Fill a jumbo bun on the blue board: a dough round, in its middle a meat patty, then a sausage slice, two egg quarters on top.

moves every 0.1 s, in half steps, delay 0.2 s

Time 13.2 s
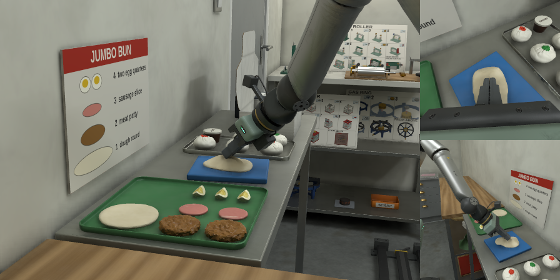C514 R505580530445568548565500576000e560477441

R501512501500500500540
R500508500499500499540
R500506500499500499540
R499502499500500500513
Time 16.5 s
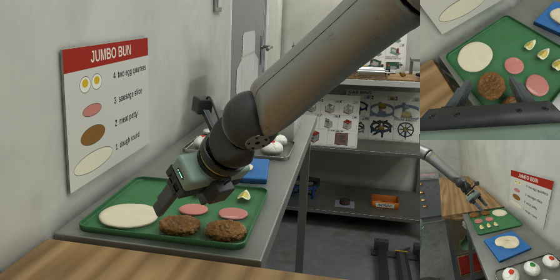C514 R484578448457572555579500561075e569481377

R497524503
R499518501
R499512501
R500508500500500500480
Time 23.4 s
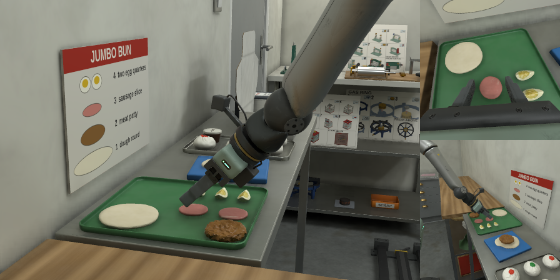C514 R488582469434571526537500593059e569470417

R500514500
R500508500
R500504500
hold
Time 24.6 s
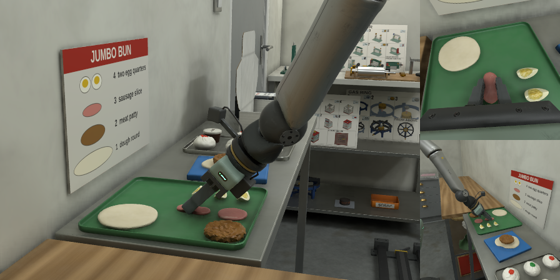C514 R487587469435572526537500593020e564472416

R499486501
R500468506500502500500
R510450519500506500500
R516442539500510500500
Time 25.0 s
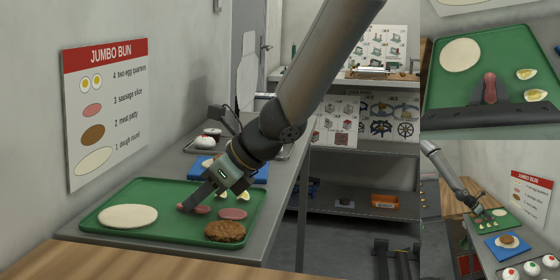C514 R487585469435572526537500593020e565471417

R527446562500514500500
R536458583501516501500
R540472593500514503500
R541482596500514503500
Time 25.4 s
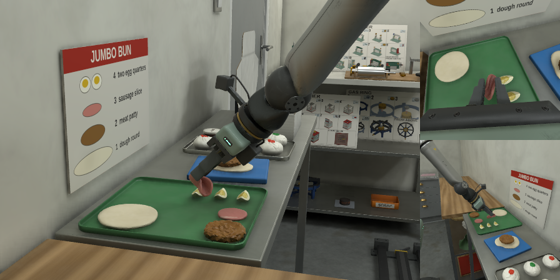C514 R491575478437572530543500590019e577466422

R543488598501516501500
R542494594500516500500
R539498591500516500500
R536500583501514501500
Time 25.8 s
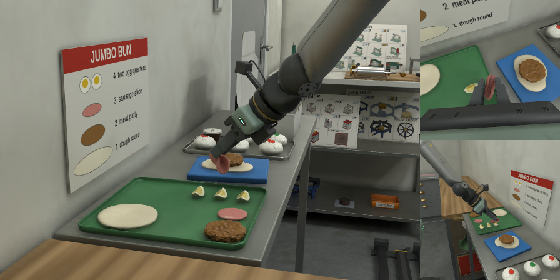C514 R500570498440571538553500585019e581465430

R526500561501510501500
R518502537500506500503
R507500517500502500503
R500500506
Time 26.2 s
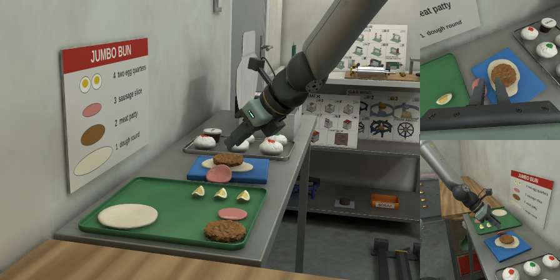C514 R508570517444570544562500579019e579467436

hold
R500500500
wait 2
R496500496500510500503
R491500492497522500513
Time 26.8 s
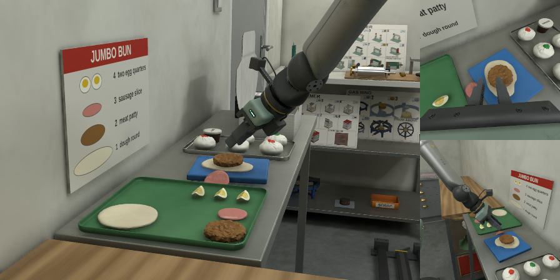C514 R508570518444570544562500578022e578467437

R486504485494532497500
R485504484493542496510
R481506480493548496500
R481508480493550496510
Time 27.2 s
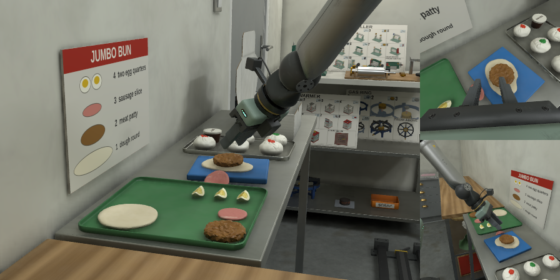C514 R507570517451572550573501568035e576467434

R482510481493550496500
R483512480491548498505
R483516480491548498500
R486518482491548495500
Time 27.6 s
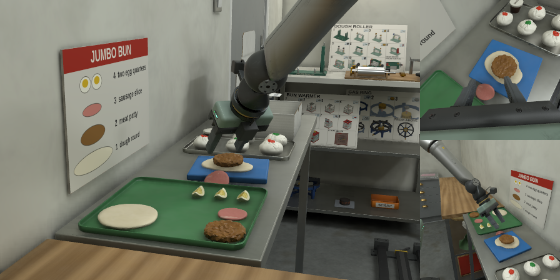C514 R503572512474576560593502537055e566471426

R486520485491546495500
R491522489493540496500
R495518493496530499500
R498510496497518500500
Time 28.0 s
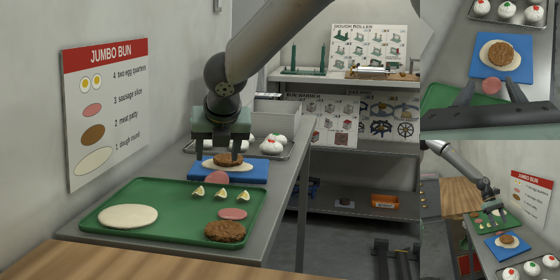C514 R500576508498580559600501501060e556477424

R500504497499508499500
hold
R500500500500500500500
hold
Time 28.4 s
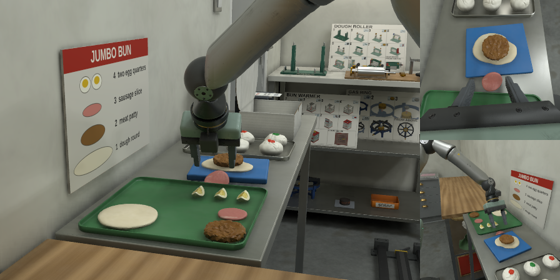C514 R499578507508582557599500486060e551480424

hold
hold
R505512507
R508526512
R506532511
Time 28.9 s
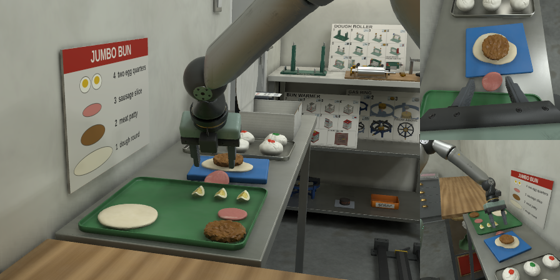C514 R499578507508582557599500485060e551480424

R503530505
R503524503
R501520501
R501514501
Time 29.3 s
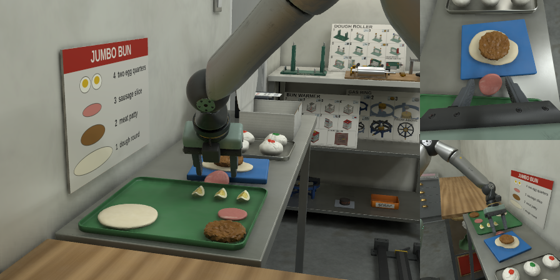C514 R500584509508582557599500485060e548483425

R500508500
hold
hold
R500502500500500500460
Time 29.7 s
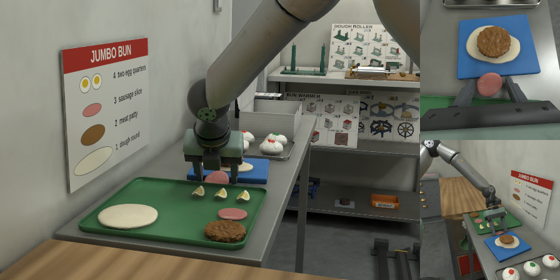C514 R500588509508582557599500486060e547484426

hold
hold
hold
hold
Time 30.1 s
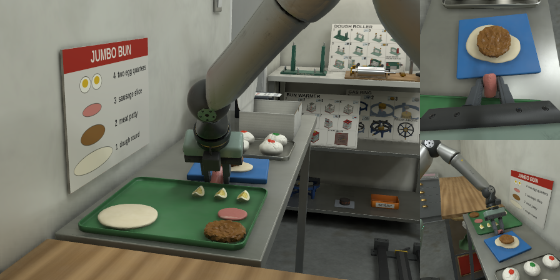C514 R500588509508582557599500486020e547484426

hold
R500486500
R500472500
R500462503497494500500
R500458506494488500500
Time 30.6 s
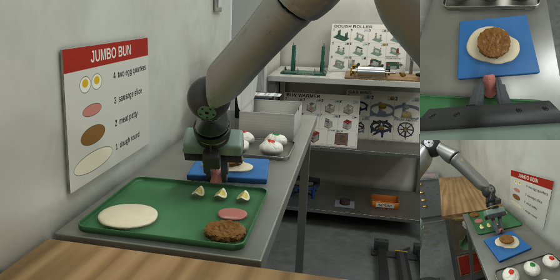C514 R500586509508582557599500486020e547484426

R502450513492480500500
R504448520487474499500
R509456538487472499500
R513472549489472501500
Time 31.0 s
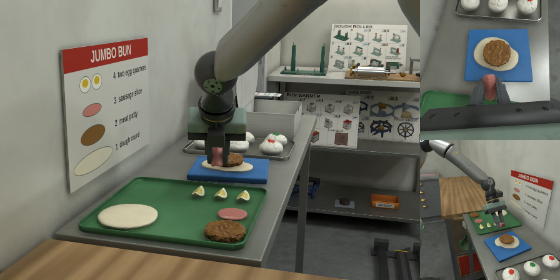C514 R501576511502585553600499497020e555478429

R511486542490478502500
R507494528494486500500
R502498513497494500500
hold
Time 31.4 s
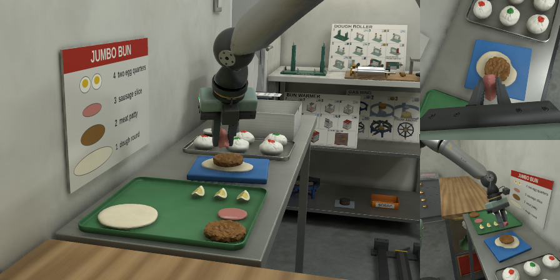C514 R503571520493589546599500515020e564473439

hold
hold
R505502518
R512506538
R515516543
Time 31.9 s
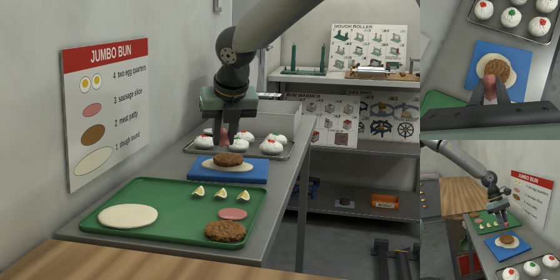C514 R503570521492589545599500517020e565473441

R513524536
R508528524
R503528511
R502522504
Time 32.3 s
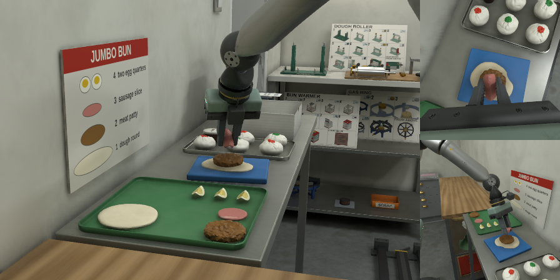C514 R506573528492589545599500516020e564475446

R500512503500500500540
R500506500500500500540
R499502499500500500528
hold
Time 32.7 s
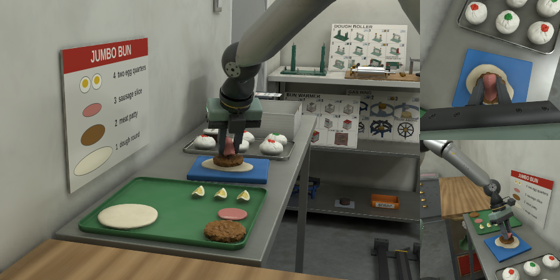C514 R506578531492589545599500516037e562477448

hold
hold
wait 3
R500500508500500500492
R497502516
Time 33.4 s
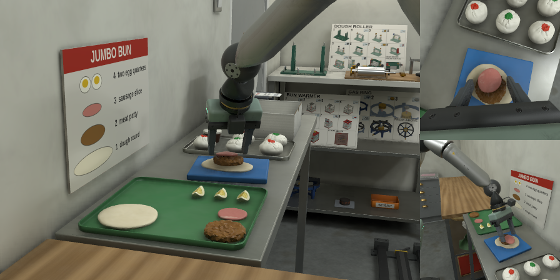C514 R506578531492589545599500516065e562477447

R495504514
R499502507500500500481
R500502503
hold
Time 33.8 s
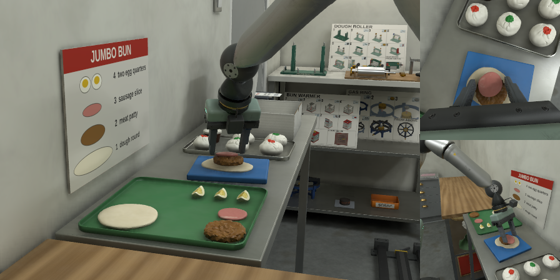C514 R506579533492589545599500516057e561478449

R500502500
hold
hold
hold
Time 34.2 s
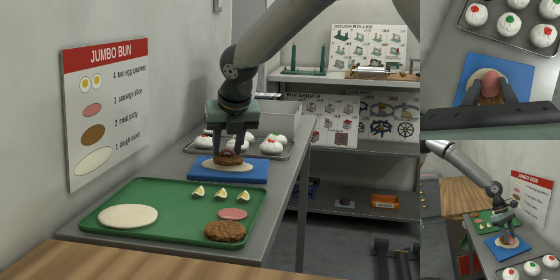C514 R506579533492589545599500517038e561479449

R501496496
R502494491
R503494484
R503498479
R502502483
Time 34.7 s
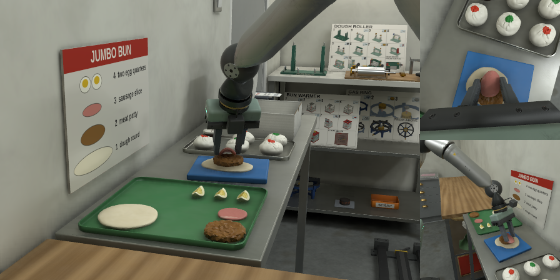C514 R506579533492589545599500517038e561478449

R501504487500500500524
R500504494
hold
hold
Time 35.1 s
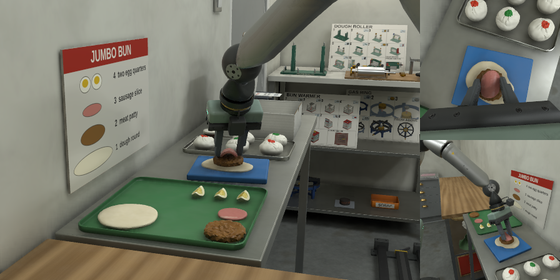C514 R507579529492589545599500517042e562477446

hold
hold
R500484500500496500500
R500470497501492501500
R497462489504482504500
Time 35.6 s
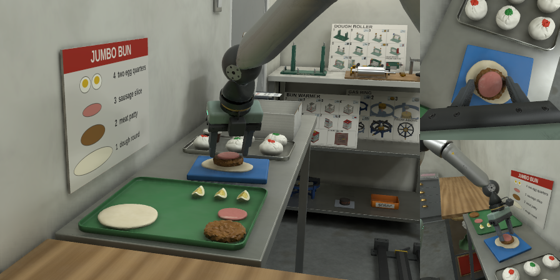C514 R506579528492589545599500517062e562477446

R492466479506470505500
R488474468507464507500
R485488460507464507500
R482498451507464507500
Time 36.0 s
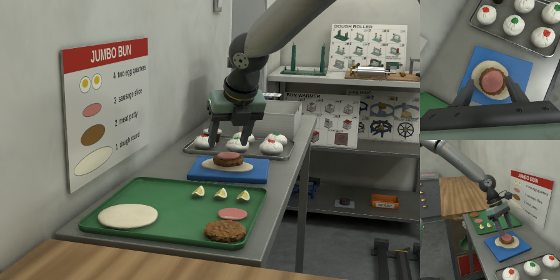C514 R505572526484587546595502530062e569472445

R483502453507464507497
R483504453507462507500
R483508453506462508500
R485510454506464508500
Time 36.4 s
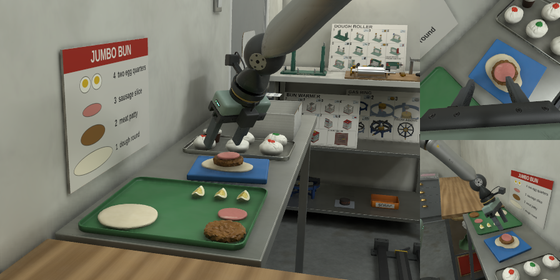C514 R502570518469584544585504552061e577468442

R485512454507464507497
R483512453507462507500
R483512453506462508500
R485514454506462508500
